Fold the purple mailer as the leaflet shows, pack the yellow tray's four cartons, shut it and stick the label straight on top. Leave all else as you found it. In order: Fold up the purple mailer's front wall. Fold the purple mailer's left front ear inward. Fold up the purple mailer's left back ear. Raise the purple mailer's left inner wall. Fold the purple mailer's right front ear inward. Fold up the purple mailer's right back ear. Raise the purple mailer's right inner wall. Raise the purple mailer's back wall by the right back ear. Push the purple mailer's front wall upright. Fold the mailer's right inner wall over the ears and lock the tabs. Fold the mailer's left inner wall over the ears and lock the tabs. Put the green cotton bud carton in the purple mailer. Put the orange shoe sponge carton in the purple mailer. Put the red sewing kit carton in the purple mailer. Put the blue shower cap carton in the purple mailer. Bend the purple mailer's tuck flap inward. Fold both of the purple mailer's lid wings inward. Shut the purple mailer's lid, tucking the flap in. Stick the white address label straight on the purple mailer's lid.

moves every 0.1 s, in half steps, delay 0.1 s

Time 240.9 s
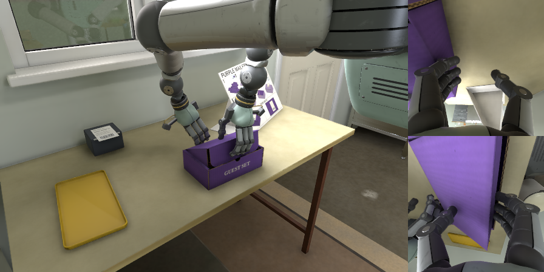C528 R521616442475597505557518420071t500454645i523543647m500543646r477542647e585498473 L491625474530593523442499581057t500538645i523462646m500463647r477463647e482521391

R502508501471500481500 L449472460514496520500t500500501i500501500m500501500r500501500e457464437
R502506501471500481500t500500501 L438472441518494526500t500501501i500501501m500501501r500501501e447468412
R500506500473500482500i500501500 L435474432519494528500t500500501i500500501m500500501r500500501
R500506500475500482500 L436476430519494528500t500489498i500506499m500506499r500506499
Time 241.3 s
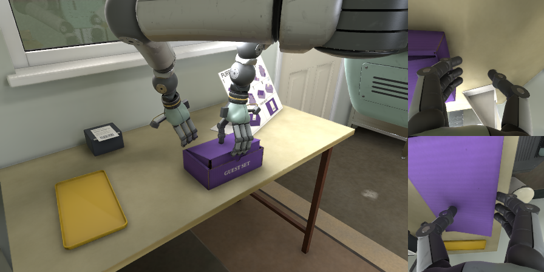C528 R521617441488598487557496418073t500453645i523542647m500544646r477543647e587501475 L479619464513593534440480578049t500533645i523466647m500467647r477466647e473514377

R499504502476500485500t500501500i500501500 L435476432519492528500t500498500i500502500m500502500r500502500
R501504503479498488500t500501500 L430478447519492528500t500498500i500504500m500504500r500504500
R501506503481498489500 L423478466521494529500t500500501i500504500m500504500r500505500
R502506501484500490500t500501500 L417482489519494528500t500497500i500505500m500505500
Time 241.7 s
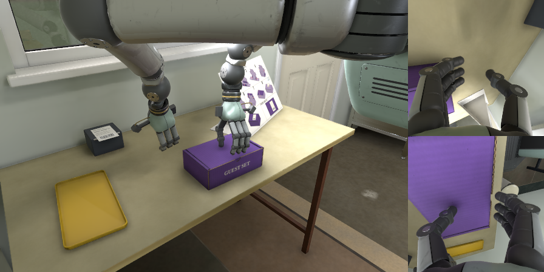C528 R521618442498596472556478420072t500454645i523543647m500544646r477544647e586506475 L462614452491588547443456570040t500528644i523470647m500471647r477470647e466512354

R503508499486500491500 L411486506519492530500t500496500i500505500m500505500r500505500
R503512499488500491500t500501501 L407486515519492530500t500495500i500505500m500505500r500505500e498508493
R505514498490498492500 L406486519521492529500i500505500m500505500r500505500
R507516494489498494500 L406484519521494529500t500496500i500505500m500505500r500505500
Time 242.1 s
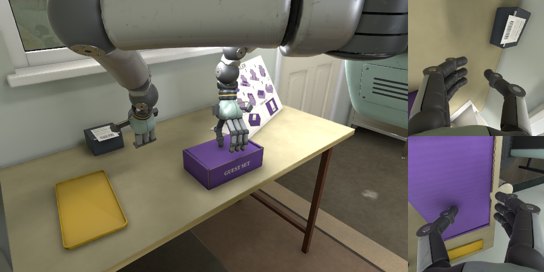C528 R520617443503594466555471422069t500457644i523543647m500544646r477544647e584508474 L442611453469576558452435559030t500524645i523476647m500476646r477477647e465513347

Rt500498501 L411486516519494528500i500502500m500502500r500502500e501532496
R509516493t500496501 L427488514516494525500t500489496i500505498m500505498r500506498e503536499
L450492509513496517500t500499500i500502500m500501500r500501500
Rt500495502 L473494505507498509500t500495499i500503500m500503500r500503500
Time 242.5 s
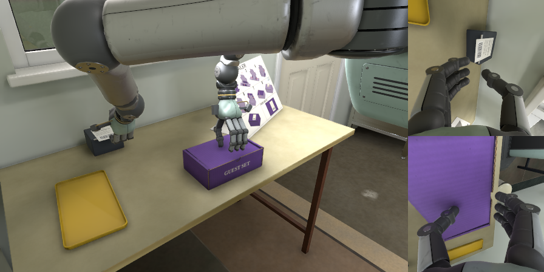C528 R520617443503594466555470422068t500458644i523543647m500544646r477544647e584508473 L423608456453560565464420548019t500518643i523481646m500481646r477482646e465519346

Rt500494502 Lt500504502i500498501m500498501r500498501
Rt500493502 Li500499501m500499501
Lt500503501i500499500m500499500r500499500
Rt500492501 L502500501i500501500
R508512490 L499506504503500503500i500501500m500501500
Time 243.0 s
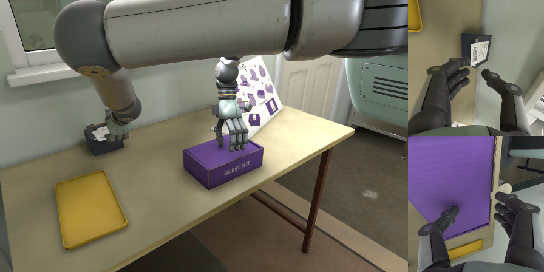C528 R520617443503594466555470422069t500457645i523543647m500544646r477544647e584508473 L421607456451558566466418546022t500520645i523480647m500481647r477481646e466520346

R507506492t500495501i500499500m500499501r500499500 L497512508508500507500
R509494499t500501500 L495526513514500509500
R514480509t500506499i500497500m500497500r500497500 L491538520520500514500
R521470529t500511499i500496500m500495500r500495500 L490546522525500518500t500498500i500501500m500501500
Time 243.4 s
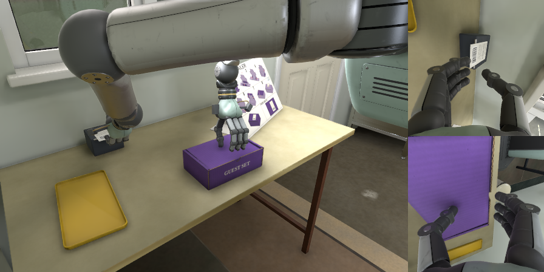C528 R521617443504593465555468423071t500455646i523543647m500544647r477543647e584507474 L419611458449552569469414541021t500520645i523481647m500481647r477481646e466524348

R529472549t500511499i500495500m500495500r500495500 L492544521527500520500t500500501
R538480561t500500501i500499500m500499500r500499500 L492542521525500520500t500499500
R541484568t500500501i500496500m500497500r500497500 L489540524524500517500t500496499i500503500m500502500r500502500
R542484573t500501500i500495500m500495500r500495500e527480518 L488528527517500512500t500498500i500502500r500501500
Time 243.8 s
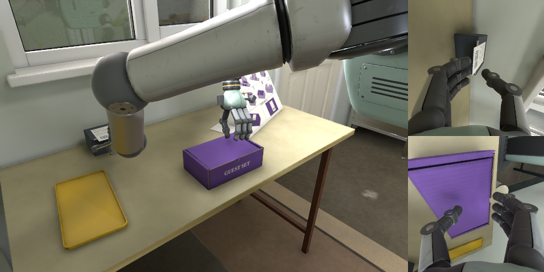C528 R526612453505593463554466423057t500464645i523539647m500539647r477539647e590503479 L416621463443531576482405525020t500520645i523482647m500482647r477481646e472541358

R540486572t500503500e524486515 L486514527510500508500t500498500i500501500m500501500
R539486569t500504500i500495500m500495500r500495500e525496518 L482506525t500501500
R540488566t500502500i500499500m500499500r500499500e525508518 L485504524r500501500
R533490555t500506499i500497500m500497500r500497500e516508510 L488498521500498500500t500500501m500501500r500502500
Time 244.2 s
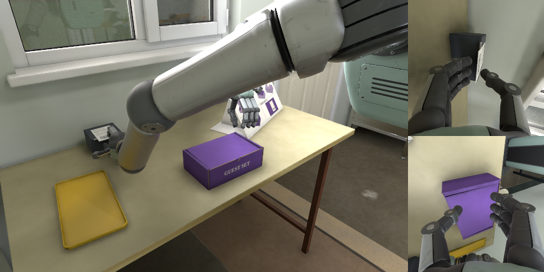C528 R534609469505593463555466423052t500465645i523534647m500535647r477534647e597500483 L412626468442521579488402517017t500518645i523484647m500483646r477482646e480554367

R523492536t500501500e507502505 L493498514t500499500
R512494519t500503500e500502500 L496498505t500499500
Rt500499500
hold
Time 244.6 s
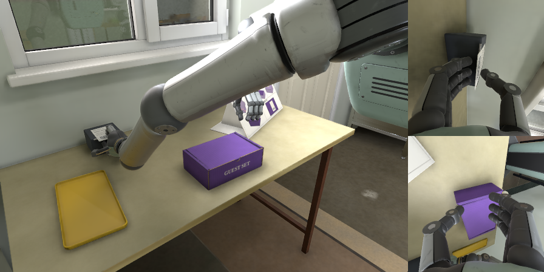C528 R538607478505593462555466423047t500468645i523532647m500532647r477532647e601500486 L410626472441521578488402517016t500518645i523484647m500484646r477484646e484557372

Rt500501500i500499500m500499500r500499500 L503494499t500499500i500501500
Rt500505500i500496500m500495500r500496500 Lt500496500i500504500m500504500r500503500
Ri500495500r500495500 Lt500495500i500505500m500505500r500504500
Rt500505500i500495500m500494500r500495500 Lt500495500i500505500m500505500r500504500
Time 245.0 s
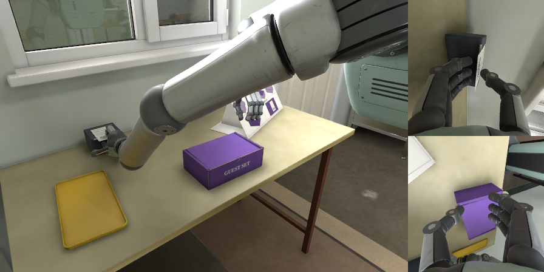C528 R538607478505593463554466423044t500468645i523531647m500531647r477531647e601500486 L410626472441521578488402517014t500517645i523485647m500485647r477484646e484557372

Rt500501500i500499500m500499500r500499500 Lt500495500i500505500m500505500r500504500
Rt500504499i500498499m500497499r500498499 Lt500495500i500505500m500505500r500504500
Rt500502500i500498500m500498500r500498500 Lt500497500i500505500m500505500r500504500
Rt500503500i500498500m500498500r500498500 Lt500501500i500505500m500505500r500504500
